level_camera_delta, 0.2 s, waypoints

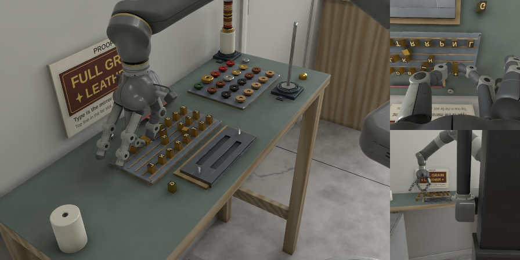R -139 557 781, 0 100 0, -60 0 -80, 9, tips 0 -17 175, 30 114 166, 0 15 178, -30 115 165. Base. Camera 631, -2 57 82, 100 3 0

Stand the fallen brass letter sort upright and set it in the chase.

R499495494500500500491t500508497i500500500m500487494r500501499
